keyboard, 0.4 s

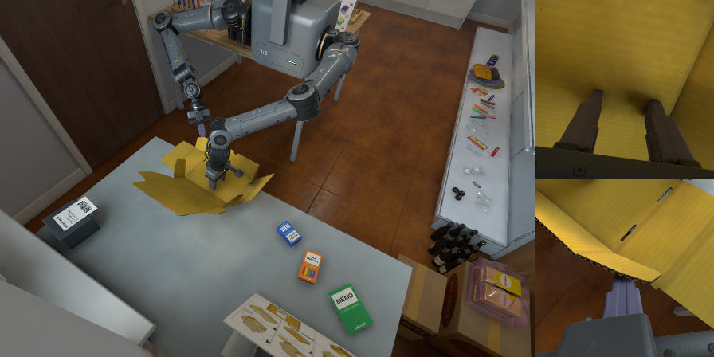R -233 890 903, 20 71 -68, -96 0 -29, 0. L -151 919 685, -13 99 8, -55 0 -84, 46. Base. Camera 1705, 5 79 61, 100 -6 0

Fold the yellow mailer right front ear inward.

R> d17 r25 s51
